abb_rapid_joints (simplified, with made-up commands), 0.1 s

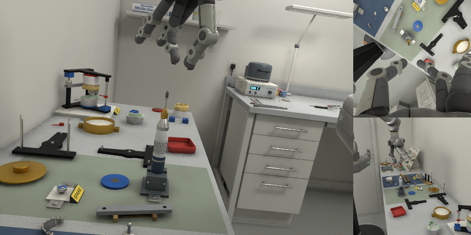R joints 53 2 46 124 -20 59 12, 468 -64 1152, 7 -4 -100, 85 -53 8, 24, tips 0 -25 175, 30 122 159, 0 22 178, -30 122 159. Torso joints 852. Camera 293 502 1181, 28 -92 -26, -94 -32 13
MoveAbsJ [53.2,2.1,46.3,123.9,-20.3,59.1,11.9], v10, fine, tool0;
g_MoveTo 23.7;
Set_thumb [0.0,-24.5,175.4];
Set_index [30.3,122.5,159.0];
Set_middle [0.0,22.4,178.1];
Set_ring [-30.3,122.5,159.0];
Set_torso [851.7];

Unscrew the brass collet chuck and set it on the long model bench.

MoveAbsJ [52.7,2.8,46.5,123.8,-20.9,58.9,13.2], v30, fine, tool0;
Set_thumb [0.0,-24.4,175.5];
Set_index [30.3,125.6,156.0];
Set_middle [0.0,22.7,177.7];
Set_ring [-30.3,125.6,156.0];
